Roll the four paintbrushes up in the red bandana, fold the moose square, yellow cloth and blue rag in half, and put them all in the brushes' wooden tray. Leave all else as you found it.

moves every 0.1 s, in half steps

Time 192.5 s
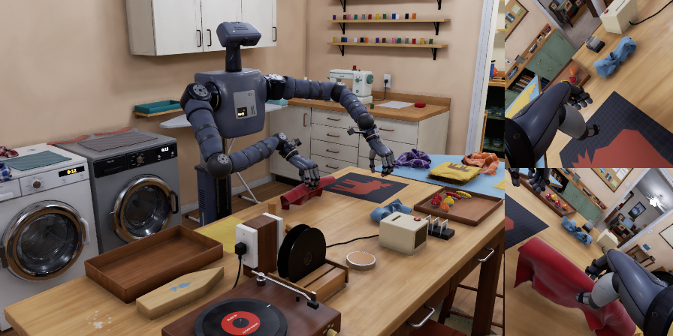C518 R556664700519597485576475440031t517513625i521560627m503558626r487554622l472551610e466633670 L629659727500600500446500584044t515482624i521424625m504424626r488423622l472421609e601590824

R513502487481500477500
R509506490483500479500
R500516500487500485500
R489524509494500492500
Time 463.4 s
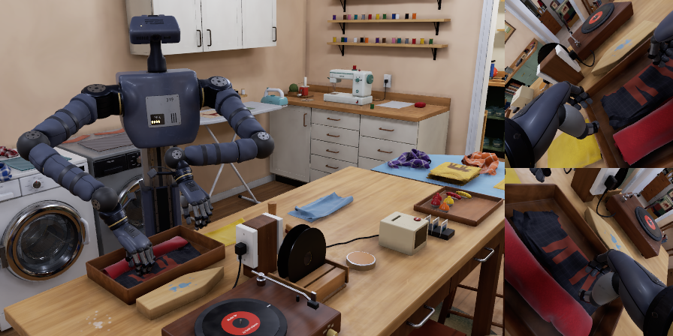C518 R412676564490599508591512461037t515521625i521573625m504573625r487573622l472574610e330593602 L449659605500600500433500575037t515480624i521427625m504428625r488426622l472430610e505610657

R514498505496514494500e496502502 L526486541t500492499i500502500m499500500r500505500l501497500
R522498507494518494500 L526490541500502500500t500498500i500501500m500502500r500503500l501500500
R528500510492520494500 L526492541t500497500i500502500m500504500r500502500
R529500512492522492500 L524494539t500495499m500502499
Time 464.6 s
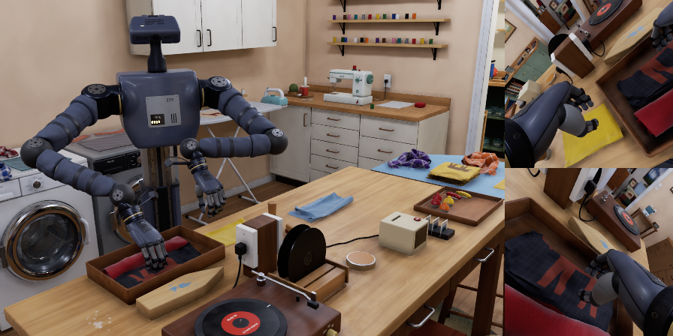C518 R423675567501600500577499437036t515521625i521573625m504573625r487573622l472575609e331599604 L458657620500600500435500576027t515474625i521433625m504432625r488432622l473429610e517610668

hold
R502504500500502500500
R504510498
R504514496
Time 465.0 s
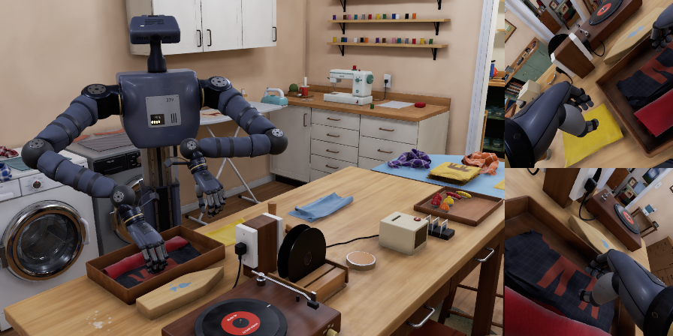C518 R423677567501600500577499436036t515521625i521573625m504573625r487573622l472575609e332600604 L458657620500600500435500576027t515474625i521433625m504432625r488432622l473429610e517610668

R502516496498502498500
R502518498
R502516500
R500512502
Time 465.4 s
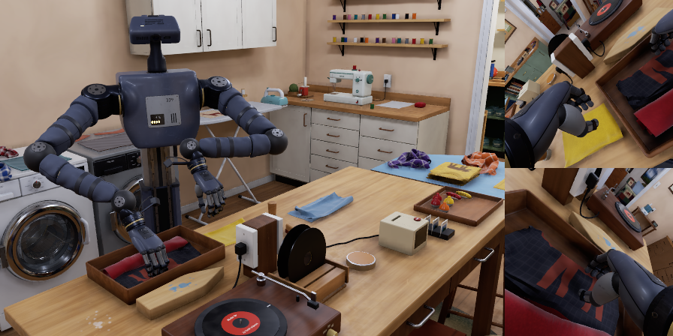C518 R424681566502600499576498435036t515521625i521573625m504573625r487573622l472575609e333603604 L458657620500600500435500576027t515474625i521433625m504432625r488432622l473429610e517610668

R498508502
R498506500
R498506500
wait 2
Ri500513501m500510501r500511500
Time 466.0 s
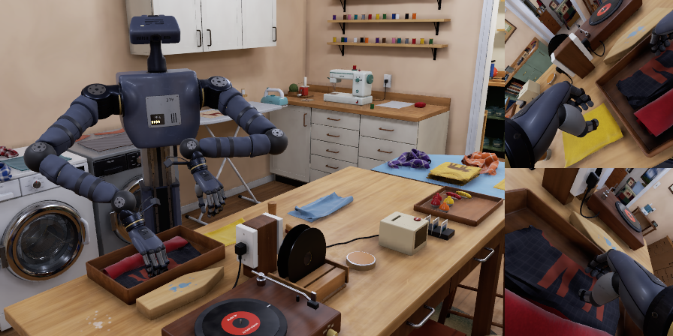C518 R424681567502600499576498435036t515522625i521573625m504573625r487573622l472575609e333603605 L458657620500600500435500576027t515474625i521433625m504432625r488432622l473429610e517610668

Rm500511501r501512501 L500500500
Ri500513500m500511501r500512501
Ri500509499m500510500r500511499
Rm500510500
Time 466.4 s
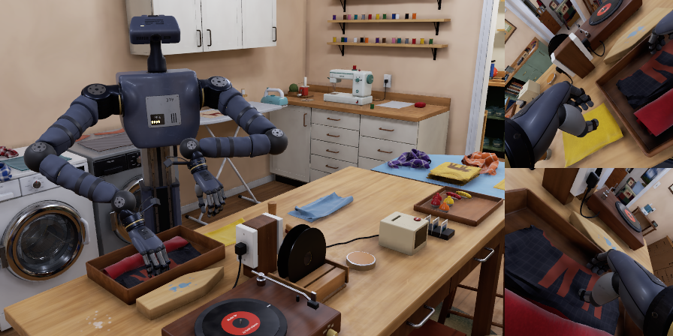C518 R424681567502600499576498435050t515522624i521588626m504585626r488588623l472575609e333603605 L458657620500600500435500576027t515474625i521433625m504432625r488432622l473429610e517610668

hold
hold
hold
hold
R498494500 L504502502500502500500
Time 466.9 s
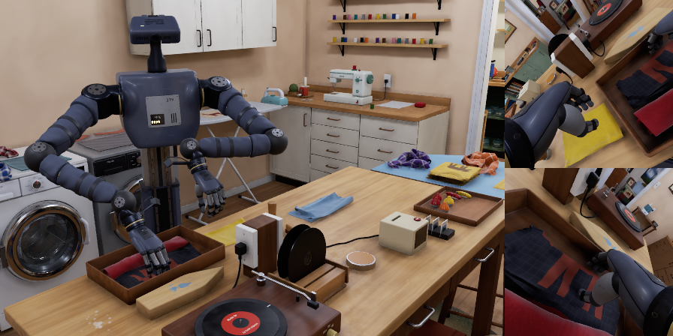C518 R424681567501600499576498435055t515522624i521591625m504592626r487592621l472575609e333603605 L458657620500600500435500576027t515474625i521433625m504432625r488432622l473429610e517610668

R498482502 L506502506498506500500
R500464502500500500500 L509502513498508502500
R500454506e490472493 L511502517500510502500
R500470506
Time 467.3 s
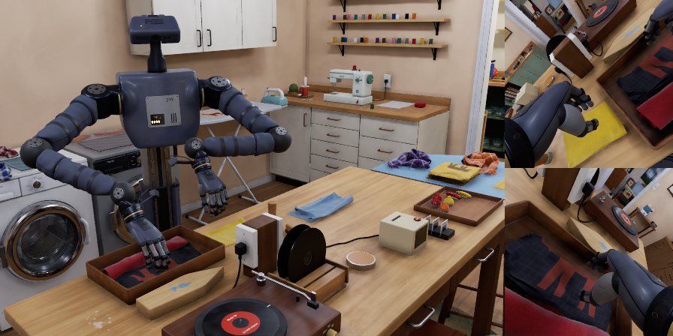C518 R424673567501600499576498435056t515521625i521591625m504592626r487592621l472575609e331599604 L460657623499600500440500580027t515474625i521432625m504432625r488432622l473429610e521609672

R500490502 L502500504
hold
hold
R503476518t500502499i500495500m500496499r500495500l500497500 L508502506498506500500t500495500i500504500m500504500r500505500l500504500
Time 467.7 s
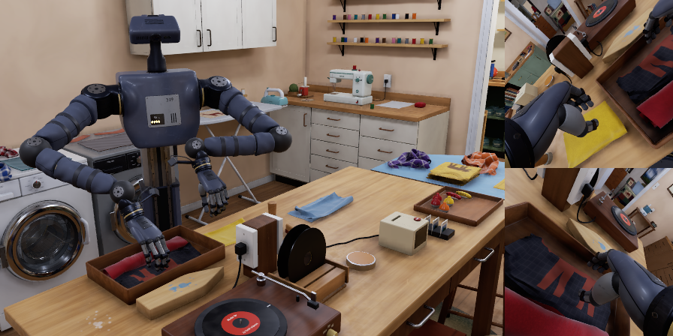C518 R423672568501600499576499435055t515521625i521591625m504592626r487592621l472574610e331599604 L461657623499600499440500580027t515474625i521433625m504432625r488432622l473430610e521609672

R508450540500502500500t500509499i500487500m500489499r500487500l500491500 L513502517498510502500i500505500m500505500
R513448555502504500500t500509500i500487500m500488500r500487500l500496500 L513502521500510502500t500495499i500502500m500501500l500504500e523488521
R516460565502504500500i500488500m500488500r500488500l500495500 L511502517500508502500t501488497i500506499m500503499e519488517
R518472569502504500500t500501500i500488500m500488500r500488500 L509502511498508502500t500499500i500501500m500501500
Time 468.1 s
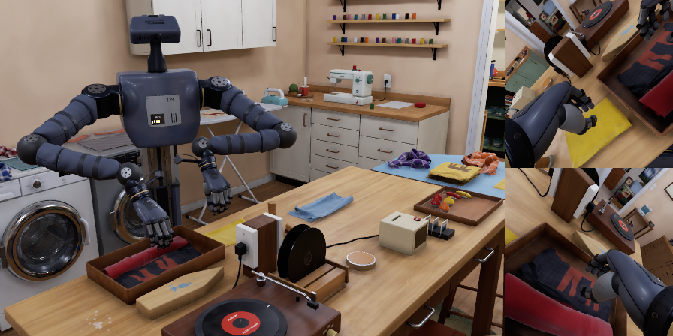C518 R426662581501600500575499433031t515530624i521575625m504577625r487576621l472567610e328597604 L463658626498600499446500584011t515464623i521439625m504436625r488437622l473434610e526607677

R520480571504506500500t500501500i500488500m500488500r500488500 L509502511498508500500t500503501
R520488573504506500500i500489500m500488500r500489500 L511504515500510500500
R518494577502506500500i500495500m500495500r500495500e518516499 L515504519500512502500
R518498577502506498500i500497500m500495500r500497500e522518499 L517504523500512504500
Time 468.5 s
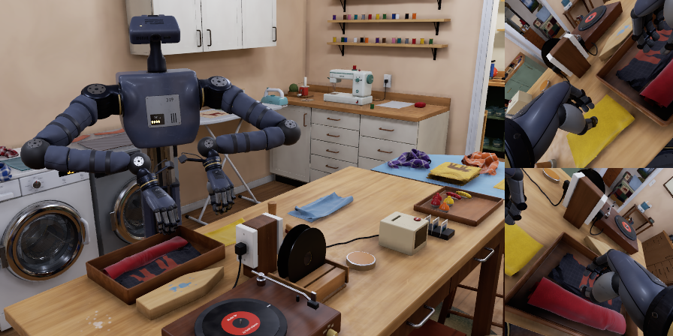C518 R431660597502600502571500430019t515531624i521564625m504565625r487565621l472566610e331600604 L466659630497600498453500588017t515469624i521438625m504437625r488437622l473434610e530605682

R516500571502506498500t500504499i500498500m500499500 L517504523500514502500
R515502563502506498500t499500500i500499500m500498500 L515504521498514502500
R511500555502506498500t500499500 L513504517498512502500
R509500547502504498500 L511502515500510502500
